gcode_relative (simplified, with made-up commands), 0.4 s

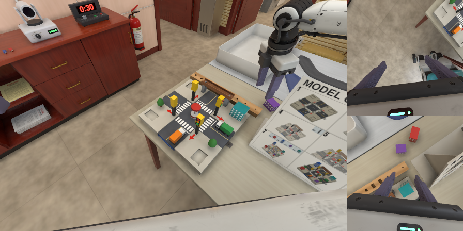R 513 -414 962, -1 -24 -97, -100 4 0, 64. L 341 334 1163, 0 0 -100, 0 -100 0, 128. Base. Camera 143 -9 1345, 60 -8 -80, -13 -99 0

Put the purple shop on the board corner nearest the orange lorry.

T1 G91 G1 X9.1 Y-41.6 Z6.3 A4.2 B-0.4 C-25.3 S59.9
